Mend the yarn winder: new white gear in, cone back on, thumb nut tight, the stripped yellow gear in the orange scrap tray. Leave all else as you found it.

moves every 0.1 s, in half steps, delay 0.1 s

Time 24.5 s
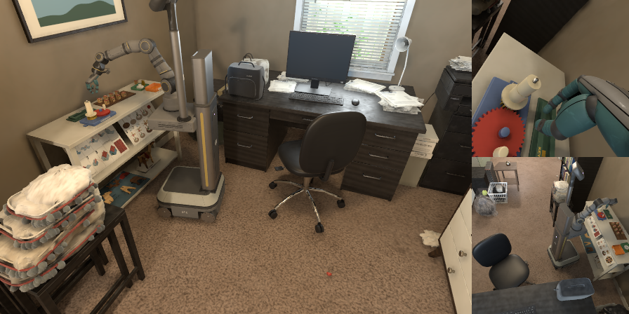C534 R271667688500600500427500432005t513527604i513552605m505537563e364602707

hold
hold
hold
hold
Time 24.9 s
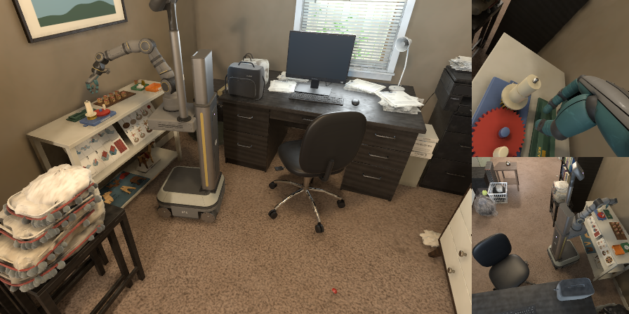C534 R271667688500600500427500432005t513527604i513552605m505537563e364602707

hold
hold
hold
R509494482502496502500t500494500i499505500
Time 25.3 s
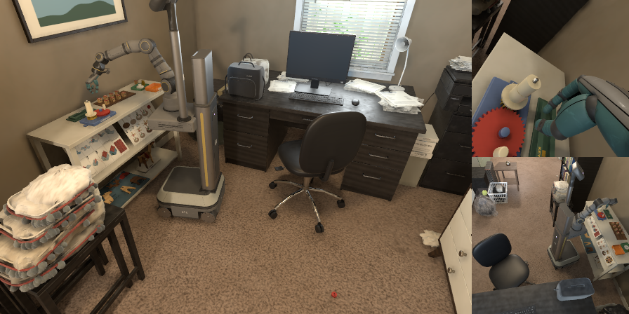C534 R271667688500600500427500432005t513527604i513552605m505537563e364602707

R517490459507492503500t500489500i499511500
R532482424511486506500t500485500i500515500
R542480400515482508500t500488500i500512500
R556480377516478511500
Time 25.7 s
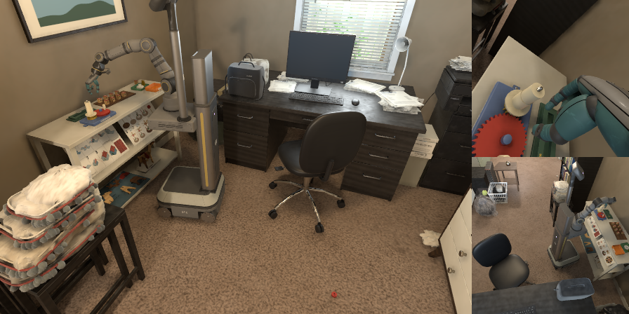C534 R274666682498600504430501429020t513517604i513562605m505537563e367600704

R566484363516476513500
R573492358515474516500
R577498357513474516500
R580508363511474516500
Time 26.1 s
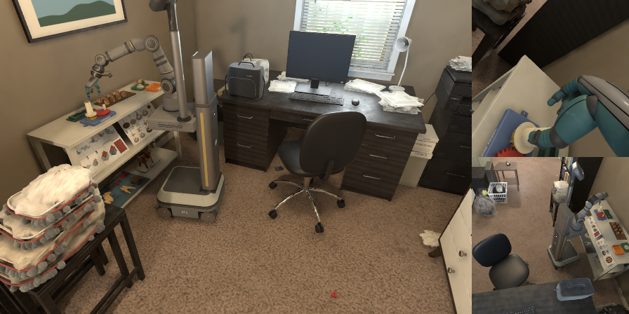C534 R284663658489599513440504420030t513510604i513569605m505537563e376595694

R585518366507474515500
R587532370502474512500
R590542375497472509500
R592554383495474507500
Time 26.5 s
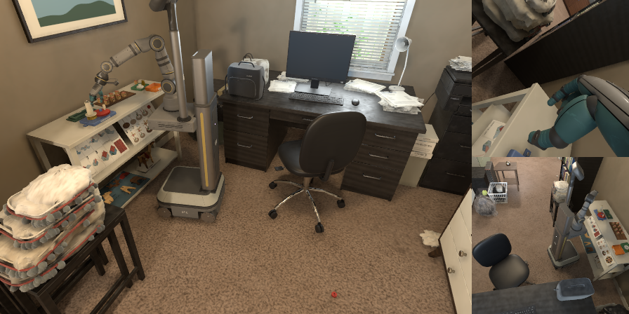C534 R299666634477596516454503412030t513510604i513569605m505537563e383593688

R593564391494476503500
R596574398491476497500
R598582406491478493500
R601588416490480490500
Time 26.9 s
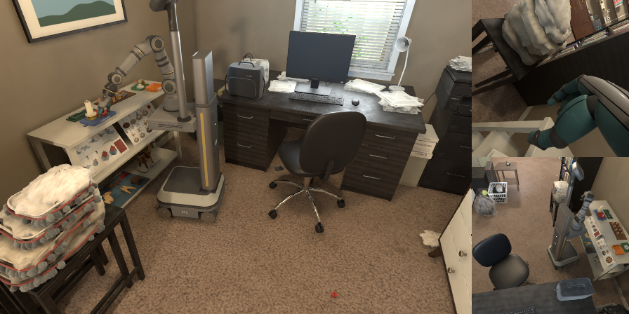C534 R315677613473596509468500405030t513510604i513569605m505537563e381594685

R603592426490482488500
R607598435489482486500
R606602443491484481500
R607606451492486477500
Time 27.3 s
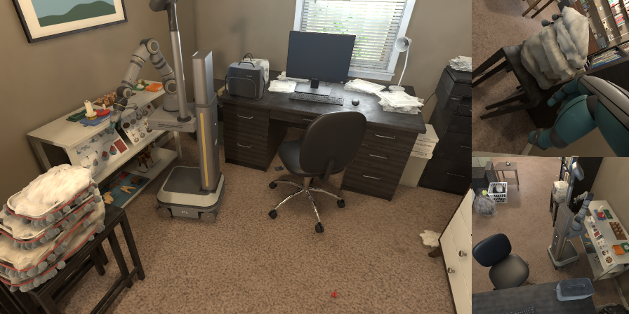C534 R334693599479598500479496402030t513510604i513569605m505537563e374597677

R607608460494490475500
R606610470493492473500
R607612476495494470500
R605612484497496470500
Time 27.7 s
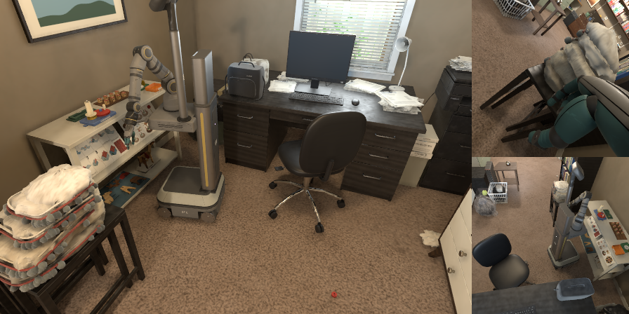C534 R353713591493600495485494401030t513510604i513569605m505537563e366604665

R604610489499498470500
R596602492501500471500
R586594494502502473500
R570580496502502477500
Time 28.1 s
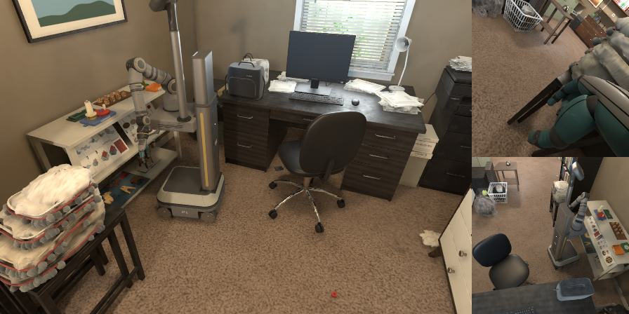C534 R372733588512599495486496401030t513510604i513569605m505537563e358619654

R560566498501500484500
R544550499502500488500
R534536498501500492500
R520520501
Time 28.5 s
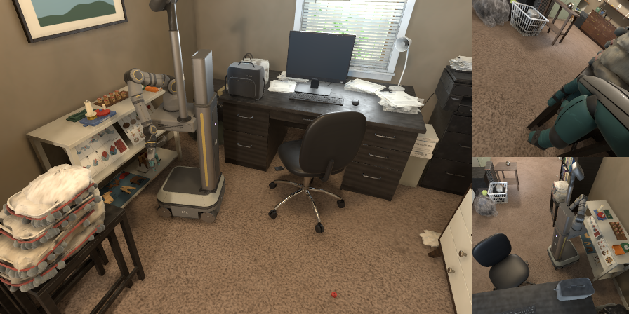C534 R384746587523597496485499401030t513510604i513569605m505537563e355632647

hold
R500500502
hold
hold
R522498500502490498500
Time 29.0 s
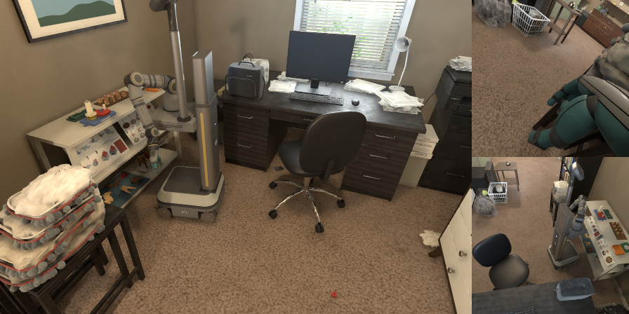C534 R387749587525597496485500401031t513510604i513569605m505537563e355635645

R547498502505478495500
R572498504509466492500
R579500509511460494500
R569500511511462496500
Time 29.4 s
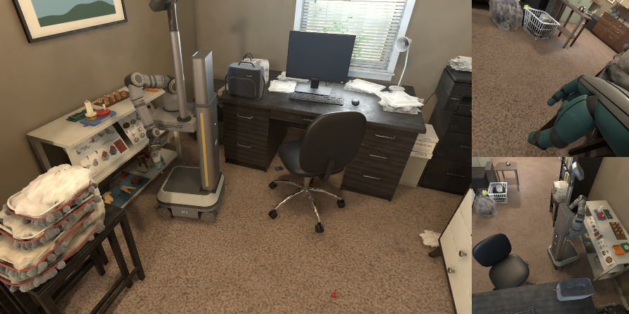C534 R394748587528596502496503400031t513510604i513569605m505537563e356635644

R553500513510470498500
R530500509506482499500
hold
hold
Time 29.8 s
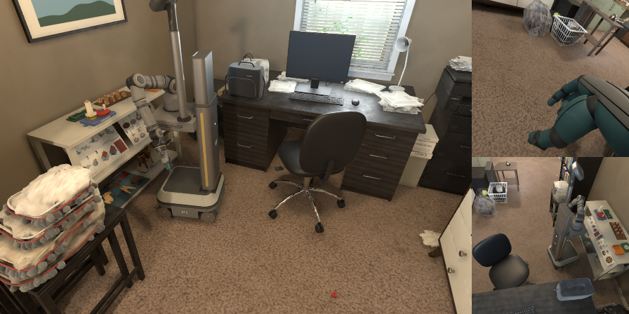C534 R404749589528595513515509402031t513510604i513569605m505537563e359636641

hold
hold
B500502502
B500507507
B500513512
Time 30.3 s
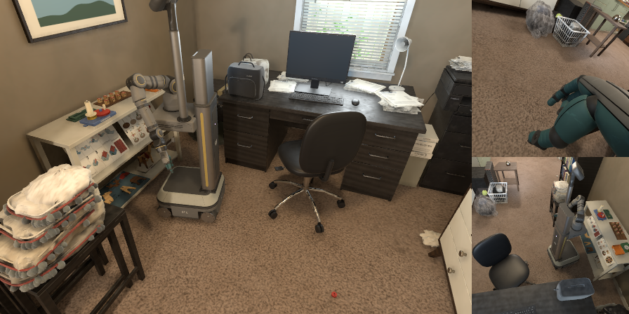C534 R405749589528595513516509402031t513510604i513569605m505537563e359636641

B499518517
B499523522
B499528527
B499534531
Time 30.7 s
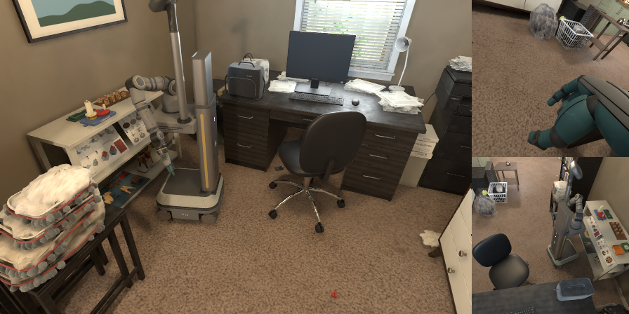C534 R409749582527595515520509403031t513510604i513569605m505537563e360636632

B498538535
B497543540
B497547545
B497552549
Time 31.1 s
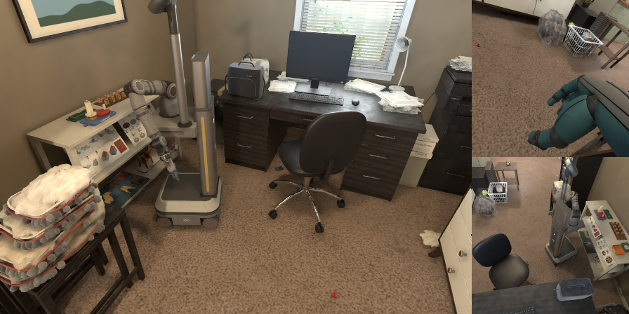C534 R418749567526595517530509405031t513510604i513569605m505537563e365636612

B497555552
B496559556
B495563559
B495566562
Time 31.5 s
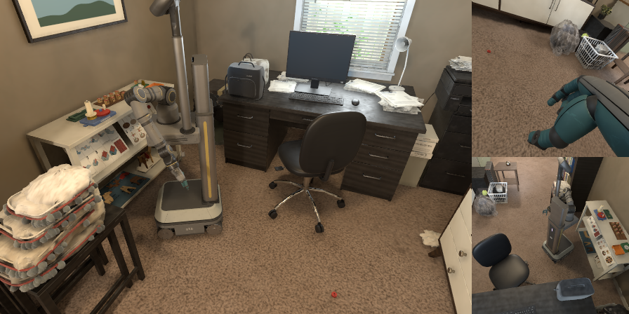C534 R434749548523595521544509410031t513510604i513569605m505537563e375636584

B495569565
B495571568
B494574570
B494575571
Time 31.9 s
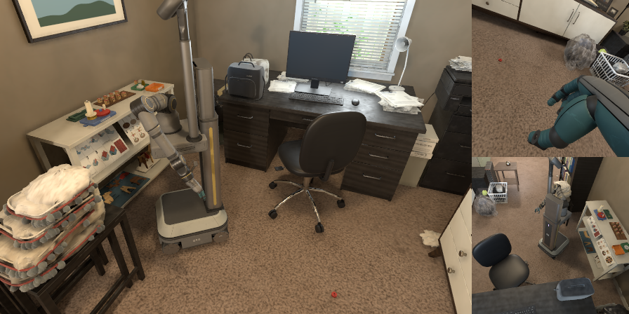C534 R458749526519595525559509420031t513510604i513569605m505537563e394636551

B493577573
B493578574
B493579575
B493579575
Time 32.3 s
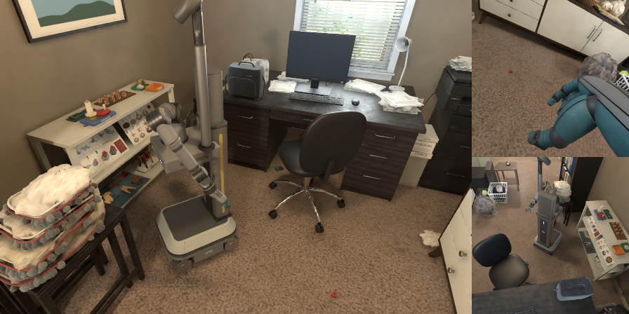C534 R490749508513595528574509434031t513510604i513569605m505537563e421636520

B493580575
B493580575
B494579574
B494577573
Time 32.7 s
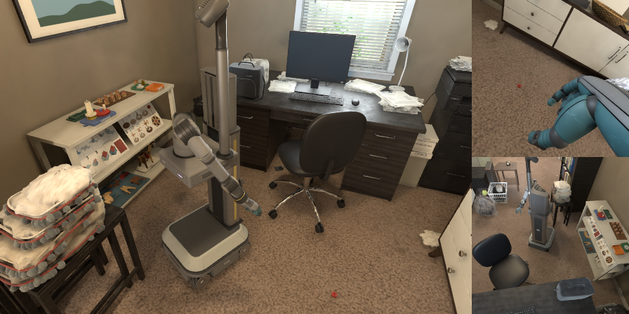C534 R526749497507595530587509451031t513510604i513569605m505537563e456636493

B494576572
B493574571
B494573569
B494570567
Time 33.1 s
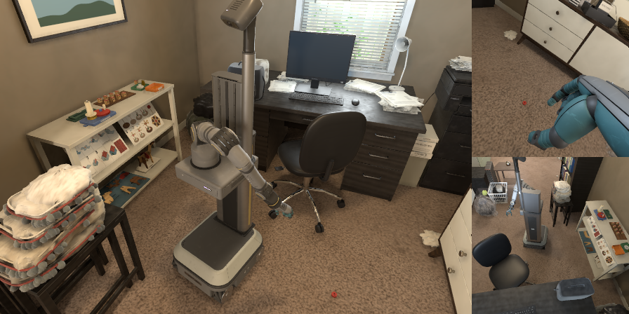C534 R561749493501595531595509470031t513510604i513569605m505537563e494636475

B495568564
B495564561
B496561558
B496557554
